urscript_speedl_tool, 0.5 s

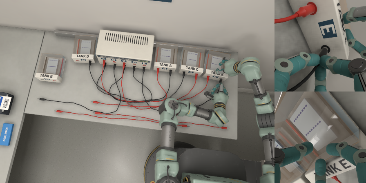R 486 1155 439, -20 92 32, -1 33 -94, 23, tips 0 -21 147, 15 10 146, -16 10 146. L 488 1195 345, 26 41 88, -10 -89 45, 1, tips 0 7 143, 8 -4 144, -8 -4 144. Base. Camera 1242, 0 97 25, 100 0 0

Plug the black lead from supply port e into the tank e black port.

speedl(in_tool([0.000, 0.000, 0.000, 0.00, 0.00, 0.00]), a=5) # right
rq_move(164) # right
set_thumb([0.000, 0.000, 0.000]) # right
set_index([0.006, -0.001, 0.000]) # right
set_middle([-0.002, 0.000, 0.000]) # right
speedl(in_tool([0.000, 0.003, 0.006, 0.00, -0.01, 0.00]), a=5) # left
rq_move(255) # left
set_thumb([0.000, 0.013, 0.009]) # left
set_index([0.017, -0.008, 0.014]) # left
set_middle([-0.018, -0.009, 0.015]) # left
set_base([0.000, 0.000, 0.000])
